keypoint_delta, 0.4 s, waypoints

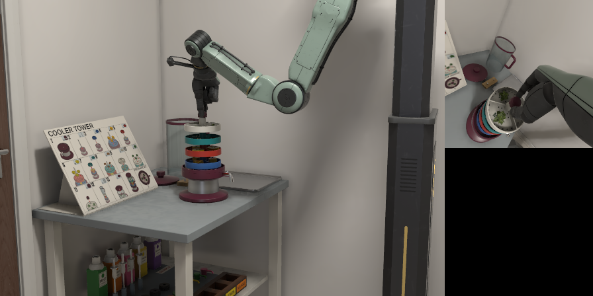R -69 244 2125, 0 100 1, 22 -1 98, 14, tips 19 33 149, 20 78 150, 8 54 76, -14 52 67. Camera 548, 0 17 98, 100 1 0

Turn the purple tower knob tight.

R498500501506500494493500505t499499500i500501500m500500500r500500500
